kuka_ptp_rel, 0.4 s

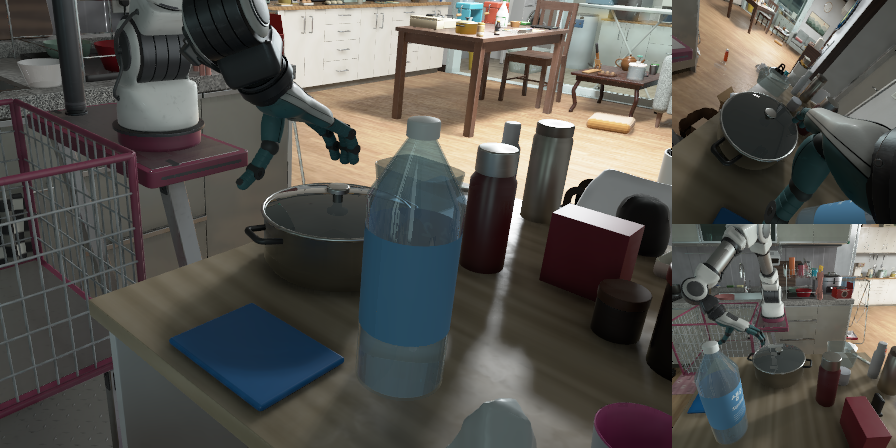R joints 97 36 -23 97 47 78 -141, 158 -617 185, 1 1 -100, 100 0 1, 96, tips 15 -37 106, 21 130 107, 4 130 108, -13 130 105. Camera -367 -1180 452, 68 62 -39, 69 -72 4

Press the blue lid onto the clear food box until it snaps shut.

PTP_REL {A1 7.43, A2 10.78, A3 0.65, A4 -13.97, A5 0.02, A6 5.18, A7 -1.35}
